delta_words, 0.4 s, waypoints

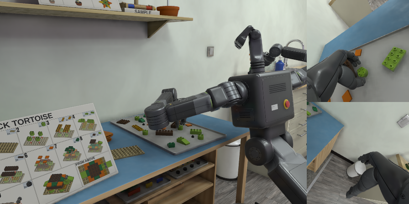R 677 251 1691, 0 100 0, -58 0 81, 96, tips 15 -12 123, 21 106 124, 4 106 125, -13 107 122, -28 104 102. L 157 478 1450, 1 100 0, -54 1 -84, 44, tips 15 -17 125, 24 -76 125, 7 -76 125, -10 -40 66, -22 -39 59. Base. Camera 1254, 0 23 97, 100 0 0

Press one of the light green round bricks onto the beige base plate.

R right 0 L down 12 close 13t500492500i500507501m500508501r499500500l500500500 B500500500
